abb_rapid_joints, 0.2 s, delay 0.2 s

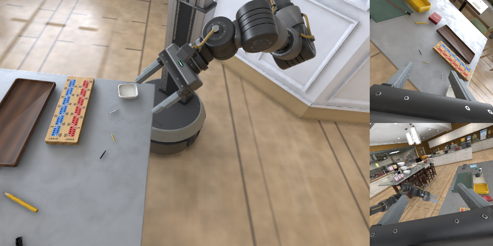R joints 78 43 -42 138 -48 -20 -61, 473 -55 465, 48 87 -7, 87 -49 -7, 110. L joints 42 48 -24 104 -68 -22 -86, 625 302 153, 63 -44 -64, -41 -89 21, 81. Torso joints 772. Camera 961 545 573, -59 -23 -78, -53 83 15
T_ROB_R: MoveAbsJ [78.4,42.9,-42.3,137.8,-48.0,-20.0,-61.0], vmax, fine, tool0;
T_ROB_R: g_MoveTo 110.0;
T_ROB_L: MoveAbsJ [42.2,48.0,-23.6,104.1,-68.2,-21.6,-86.1], vmax, fine, tool0;
T_ROB_L: g_MoveTo 81.0;
Set_torso [771.9];

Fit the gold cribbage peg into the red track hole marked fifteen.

T_ROB_R: MoveAbsJ [78.5,42.9,-42.3,137.8,-48.0,-19.9,-61.0], vmax, fine, tool0;
T_ROB_L: MoveAbsJ [57.1,37.3,-45.1,92.8,-72.8,-39.2,-75.2], vmax, fine, tool0;
